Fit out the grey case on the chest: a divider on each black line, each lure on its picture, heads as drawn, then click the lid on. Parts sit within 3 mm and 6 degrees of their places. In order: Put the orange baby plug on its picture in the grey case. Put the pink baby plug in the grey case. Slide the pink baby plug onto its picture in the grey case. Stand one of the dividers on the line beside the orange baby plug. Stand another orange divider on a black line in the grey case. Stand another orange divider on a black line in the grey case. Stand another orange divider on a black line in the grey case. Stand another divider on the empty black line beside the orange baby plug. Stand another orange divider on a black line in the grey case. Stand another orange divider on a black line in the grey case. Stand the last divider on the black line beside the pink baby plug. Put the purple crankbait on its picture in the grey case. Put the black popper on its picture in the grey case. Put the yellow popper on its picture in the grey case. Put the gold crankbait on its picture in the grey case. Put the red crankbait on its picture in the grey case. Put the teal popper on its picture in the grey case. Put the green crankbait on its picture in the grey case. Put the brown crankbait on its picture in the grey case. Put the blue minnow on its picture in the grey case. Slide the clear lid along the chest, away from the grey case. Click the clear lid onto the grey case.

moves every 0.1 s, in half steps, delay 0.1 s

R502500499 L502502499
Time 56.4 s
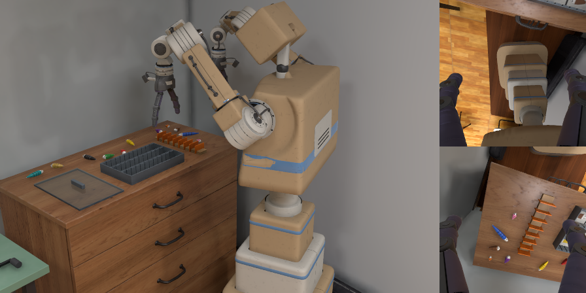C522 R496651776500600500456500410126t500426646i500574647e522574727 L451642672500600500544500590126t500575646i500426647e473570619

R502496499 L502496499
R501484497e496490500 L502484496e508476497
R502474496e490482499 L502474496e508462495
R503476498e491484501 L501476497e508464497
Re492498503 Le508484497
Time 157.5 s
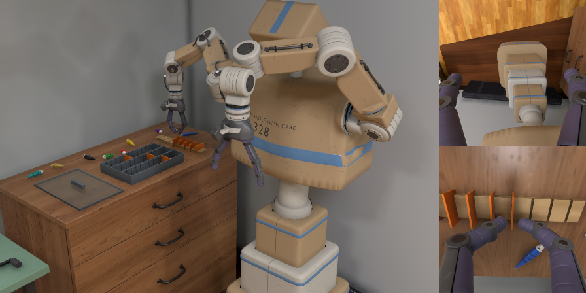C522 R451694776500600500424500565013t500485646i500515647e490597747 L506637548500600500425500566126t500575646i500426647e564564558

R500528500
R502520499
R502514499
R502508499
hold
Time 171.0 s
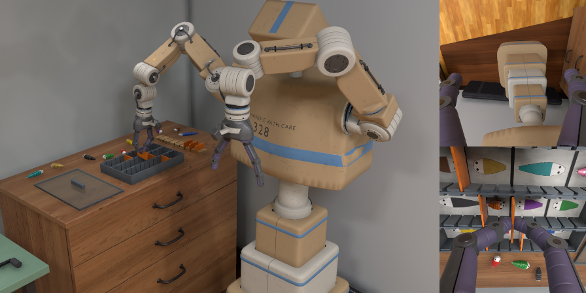C522 R422693719490599504435497424000t500493645i500506646e466589737 L506637548500600500425500566126t500575646i500426647e564564558

R501506502492500491500
R498508504487500487500
R498510504492500491500
R501510502498500497500
hold
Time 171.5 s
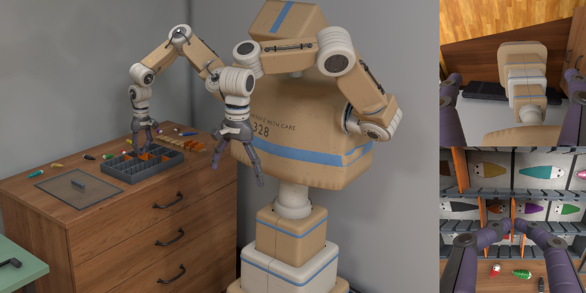C522 R421695719498600498435497424000t500493645i500506646e464591736 L506637548500600500425500566126t500575646i500426647e564564558

R502502499
hold
hold
R503510501
R503522501
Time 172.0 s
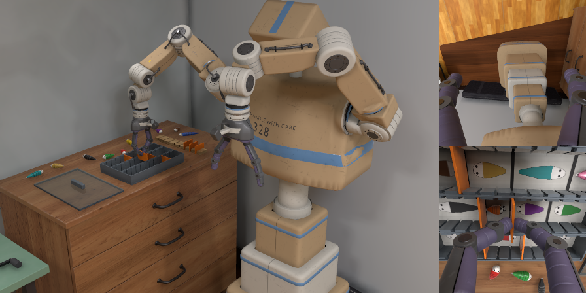C522 R421696719498600498435497424000t500493645i500506646e463592736 L506637548500600500425500566126t500575646i500426647e564564558

R503526501
R501524502
R502518499
R502510499
R502506499
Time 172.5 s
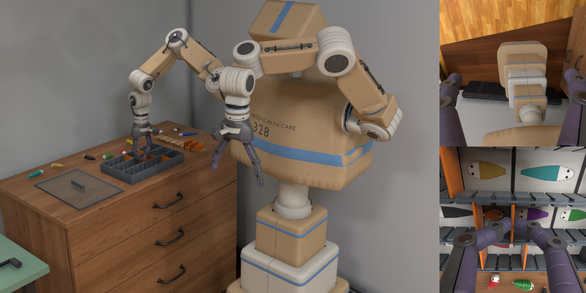C522 R421701719498600498435497424000t500493645i500506646e461595736 L506637548500600500425500566126t500575646i500426647e564564558

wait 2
R502500499t500511495i500484492
R502498499t500504499i500494498
Rt500499500i500501500
R503496501t500497500i500503500
R503488501t500496499i500505499
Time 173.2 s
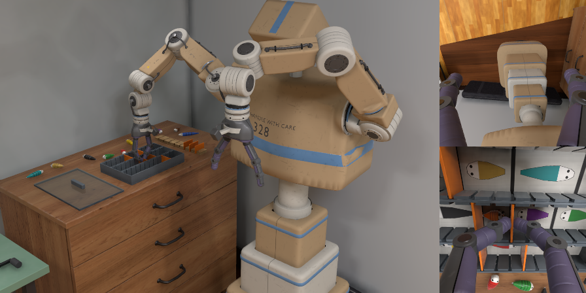C522 R421701719498600497435497424001t500490646i500508646e461594736 L506637548500600500425500566126t500575646i500426647e564564558

R503480501
R503472501i500504500
R505466504500502500500t500498501i500503501
R518472517500516500500i500503501
R532480532500530500500t500498501
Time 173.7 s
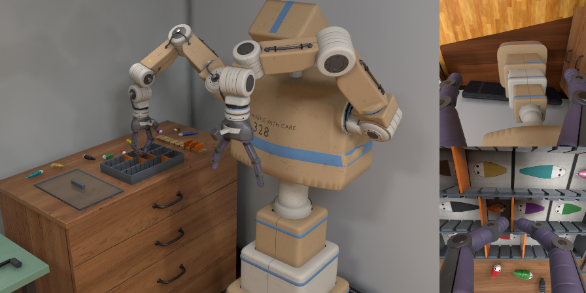C522 R423693721498600498431497428010t500486646i500513646e466590737 L506637548500600500425500566126t500575646i500426647e564564558

R547486548500546500500
R559490560502560499500
R565492570502570499500
R567494573501572497500
R570498574499572498500
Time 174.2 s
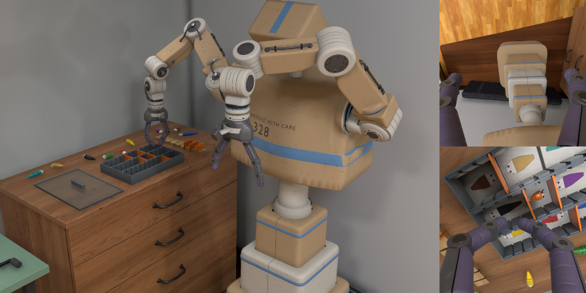C522 R438690737498600500403498476012t500485646i500514646e482585741 L506637548500600500425500566126t500575646i500426647e564564558

R567500573499572498500
R570504574501574497500
R566506572501570497500
R564508568501566497500e526484496
R558510563502562499500e500470486
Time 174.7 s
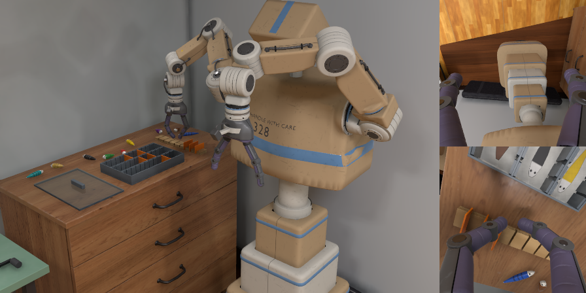C522 R456691757500600500409500542012t500485646i500514646e496585743 L506637548500600500425500566126t500575646i500426647e564564558

R547514548502548499500e499484491
R535516537500534500500e506502501
R519510519500518500500
hold
hold
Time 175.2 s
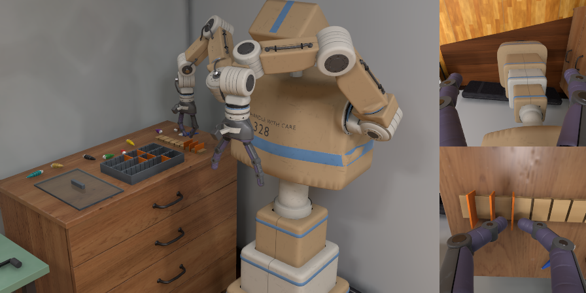C522 R463694765500600500424500565012t500485646i500514646e496584743 L506637548500600500425500566126t500575646i500426647e564564558

hold
hold
hold
R500516500e488504500
R500530500e481508503
R503528501e486510504
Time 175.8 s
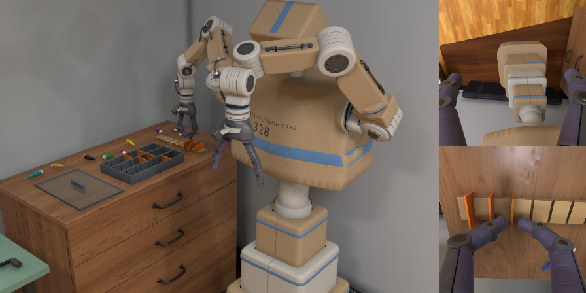C522 R463698765500600500424500565012t500485646i500514646e494585743 L506637548500600500425500566126t500575646i500426647e564564558

R504520500e493510504
R503514498e498508504
R502510499e501504502
Re500502500
hold
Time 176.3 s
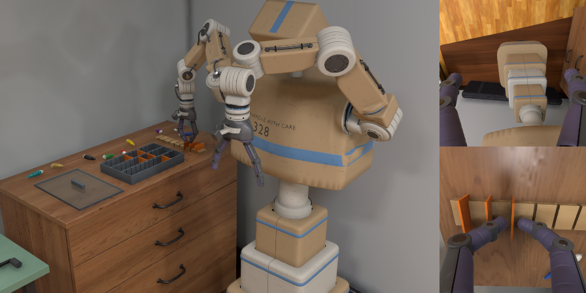C522 R463700765500600500424500565012t500485646i500514646e493587744 L506637548500600500425500566126t500575646i500426647e564564558

hold
R503502501t500505500i500496500
R503504501
R502504499t500505500i500496500
R502504499t500505500i500496500
Rt500505500i500496500
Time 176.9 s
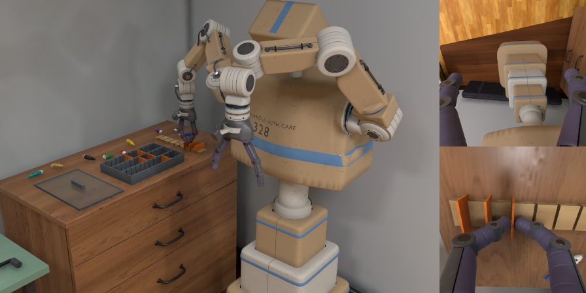C522 R463701765500600500424500565002t500491646i500510646e492588744 L506637548500600500425500566126t500575646i500426647e564564558

Ri500496500
Rt500503498i500496498
R500500500t500508495i500487493
R500494500t500514492i500479488
R502482499t500515492i500478488
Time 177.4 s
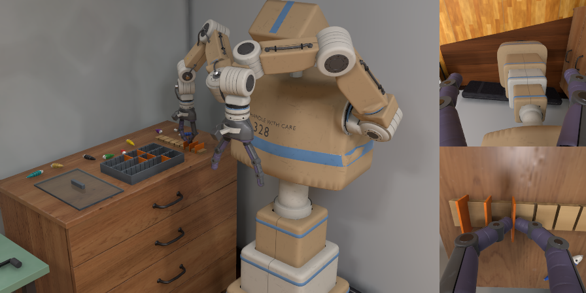C522 R463700765500600500424500565000t500493645i500508646e492587744 L506637548500600500425500566126t500575646i500426647e564564558

R504460500
R501444497500498500500
R484454479500486500500
R465474459500468500500
R446484437503452501500
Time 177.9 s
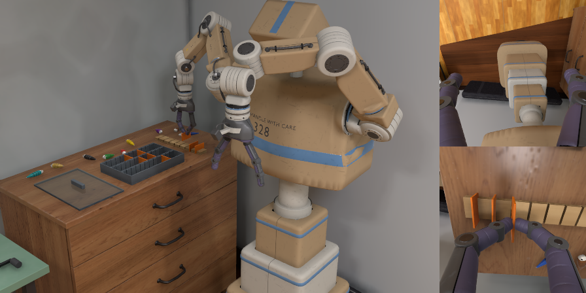C522 R457689759500600501414500551000t500494645i500508646e492578739 L506637548500600500425500566126t500575646i500426647e564564558

R431488420504440500500
R422490410504432500500
R421494408504430500500
R422496405504430502500
R419498402502426503500
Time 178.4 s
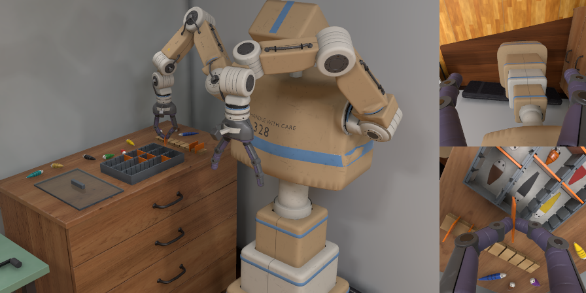C522 R435687734498600506401499488000t500494645i500508646e475574732 L506637548500600500425500566126t500575646i500426647e564564558

R421502408502428503500
R420504406503428505500
R424506413503434505500
R430510419502438503500e439520467
R448514436500452504500
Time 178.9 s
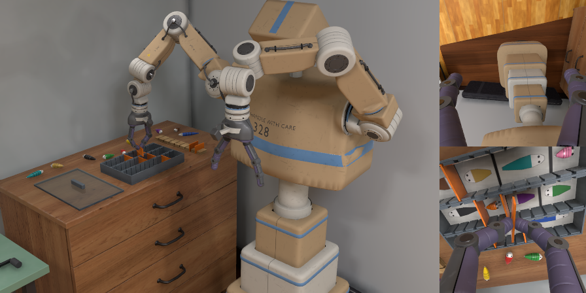C522 R416688712493600506424498435000t500494645i500508646e457579724 L506637548500600500425500566126t500575646i500426647e564564558

R465514456500466504500
R481510477499482503500
hold
hold
hold
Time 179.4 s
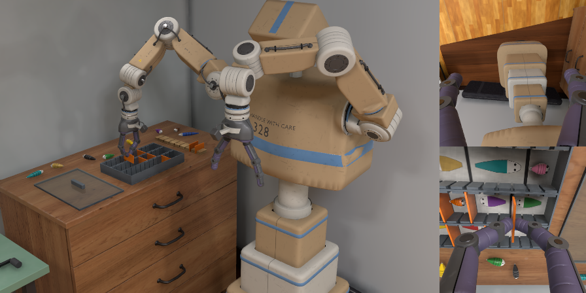C522 R411690706491599504435497424000t500494645i500508646e453582722 L506637548500600500425500566126t500575646i500426647e564564558

hold
hold
R503498501
hold
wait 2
R504506502499498503500
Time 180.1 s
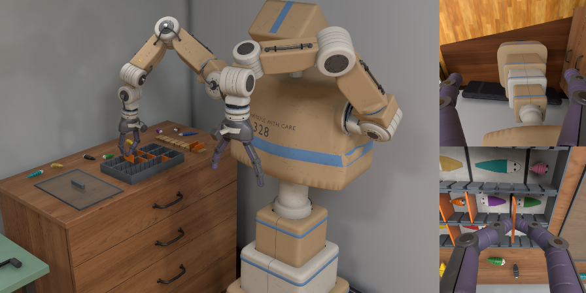C522 R411690706490599504435497424000t500494645i500508646e453582722 L506637548500600500425500566126t500575646i500426647e564564558

R505512504
R504512502
R503510501498500501500
R504508500497500499500
R504506500496500498500
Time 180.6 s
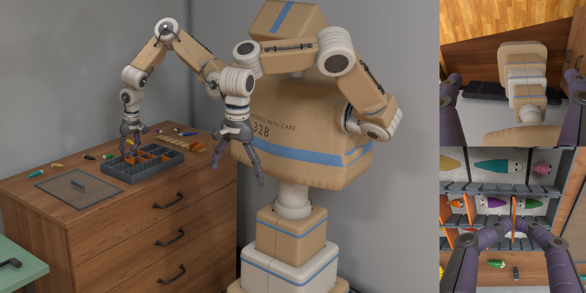C522 R411693707490599502436495423000t500494645i500508646e453583723 L506637548500600500425500566126t500575646i500426647e564564558

R501506502492500491500
R498508504489500486500
R498510504492500491500
R501508502496500498500
R503506501
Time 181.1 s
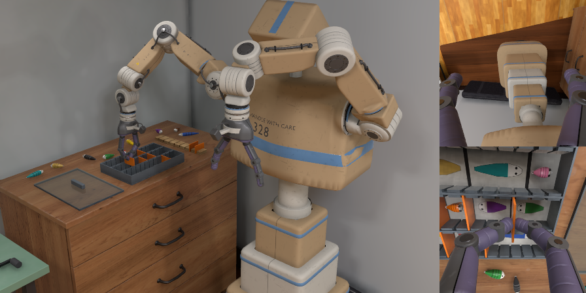C522 R411695707497600496435495424000t500494645i500508646e451586723 L506637548500600500425500566126t500575646i500426647e564564558

R503502501500500500500
hold
hold
R503512501
R503522501
R502524499
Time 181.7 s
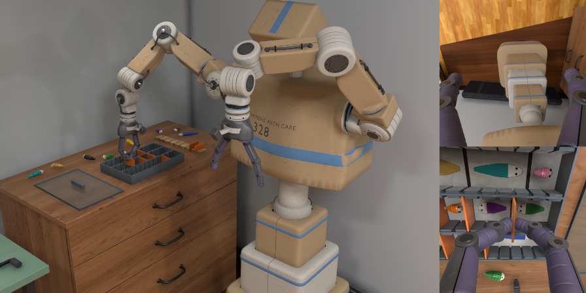C522 R411696707497600496435495424000t500494645i500508646e450588723 L506637548500600500425500566126t500575646i500426647e564564558

R503524501
R503518501501500502500
R503512501
hold
R503502501
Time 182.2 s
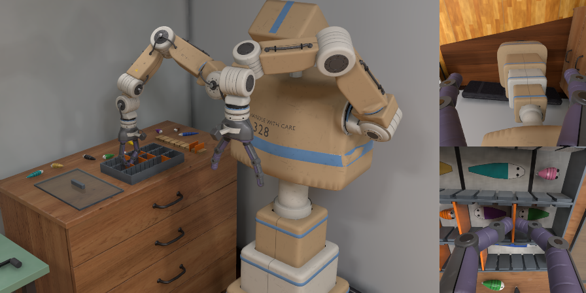C522 R411701707497600497435495424000t500494645i500508646e449591724 L506637548500600500425500566126t500575646i500426647e564564558

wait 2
Rt500510495i500483492
R502498499t500504499i500494498
R502496499t500499500i500501500
R503494501t500497500i500503500
R503490501t500495499i500505499
R503482501
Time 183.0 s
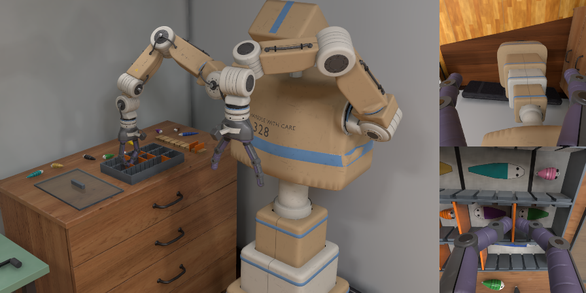C522 R411700707496600497435495424002t500491645i500510646e450590724 L506637548500600500425500566126t500575646i500426647e564564558

R503472501t500496500i500502500
R505466504500498500500t500497501i500502501
R518470517500486500500
R533478534500474500500t500498501
R547486553502460499500
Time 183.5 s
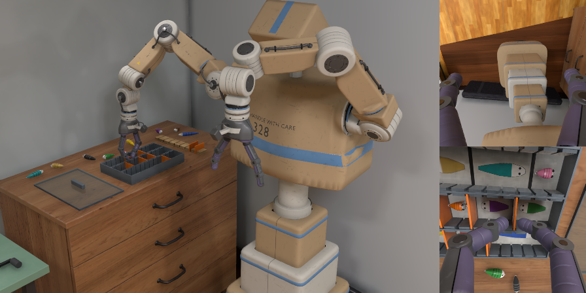C522 R413693710497600497441495419011t500486646i500514646e455582724 L506637548500600500425500566126t500575646i500426647e564564558

R563490567502448499500
R572492573502442499500
R578492576502440499500
R581496577502438499500
R581498577502436499500
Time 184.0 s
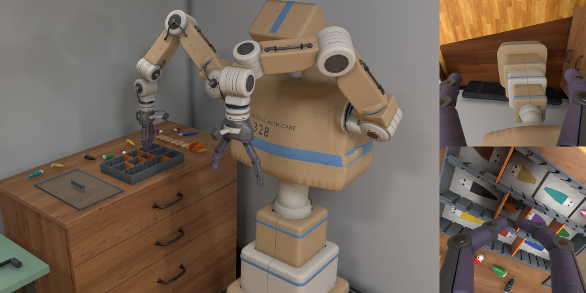C522 R431690728499600497487497401012t500485646i500514646e467574727 L506637548500600500425500566126t500575646i500426647e564564558

R583500576502436499500e529482501
R582502571503438501500
R584504570503438501500
R586508569503438501500
R582510562503442501500
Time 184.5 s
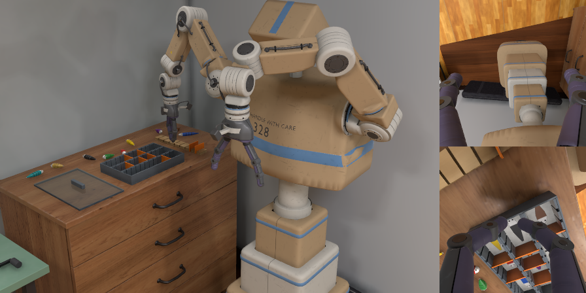C522 R455691750500600498550499413012t500485646i500514646e475571729 L506637548500600500425500566126t500575646i500426647e564564558

R575512555503448501500
R563514543502458499500
R545516531502468499500
R524510516502482499500
hold
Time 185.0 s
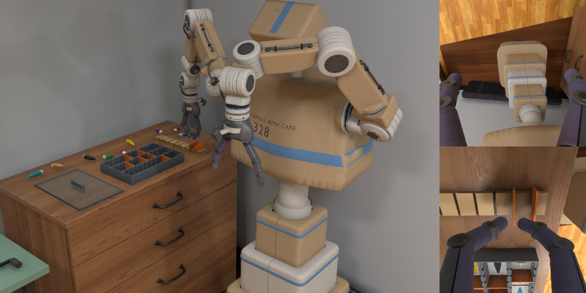C522 R469694760500600499576499435012t500485646i500514646e478574733 L506637548500600500425500566126t500575646i500426647e564564558

hold
R502502499
hold
hold
R502502499
hold
R502502499
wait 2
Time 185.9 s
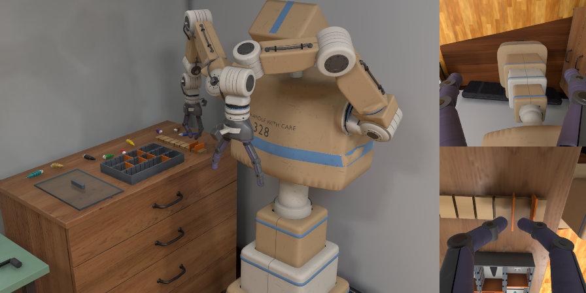C522 R469694760501600500576499435012t500485646i500514646e478574733 L506637548500600500425500566126t500575646i500426647e564564558

R502516499501500502500
R502528499
R502528499
R502522499
R502514499
